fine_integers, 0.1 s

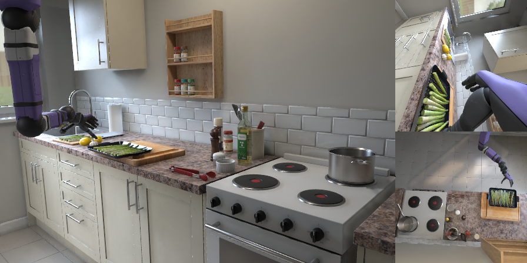R 414 314 1070, 70 -7 -71, 40 86 30, 93, tips 15 -10 122, 21 104 119, 4 105 123, -13 106 120, -28 101 98. Base. Camera -431 -1297 1345, 70 69 -16, 70 -71 -2
41368,31442,107043,6489,22793,1662,9310,1537,-1004,12191,2115,10364,11896,400,10493,12292,-1255,10574,11957,-2843,10145,9846,0,0,0

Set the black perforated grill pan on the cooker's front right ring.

40389,30941,106309,5035,22336,418,9310,1545,-1003,12195,2111,10373,11863,405,10514,12288,-1248,10573,11970,-2840,10148,9813,-2,10,0
